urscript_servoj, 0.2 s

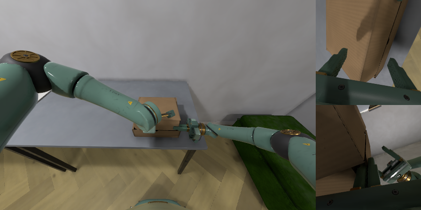R joints 62 37 -106 66 -138 -78 67, 458 -97 120, 4 100 8, -99 3 13, 2. L joints 105 14 -118 117 77 -86 48, 451 29 191, 55 -2 -84, -84 3 -55, 83. Torso joints 378. Base. Head 0 45. Camera 134 -1 618, 71 0 -71, 0 -100 0
servoj([1.0787, 0.6474, -1.8552, 1.1433, -2.4144, -1.3578, 1.1705]) # right
rq_move(250) # right
servoj([1.8280, 0.2413, -2.0554, 2.0411, 1.3519, -1.5067, 0.8381]) # left
rq_move(63) # left
set_torso([0.378])
set_base([0.000, 0.000, 0.0000])
set_head([-0.0009, 0.7857])

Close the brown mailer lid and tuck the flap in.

servoj([1.0730, 0.6453, -1.8493, 1.1374, -2.4099, -1.3698, 1.1648]) # right
rq_move(255) # right
servoj([1.7958, 0.2064, -2.0556, 1.9862, 1.3328, -1.4933, 0.8267]) # left
set_head([0.0003, 0.7852])
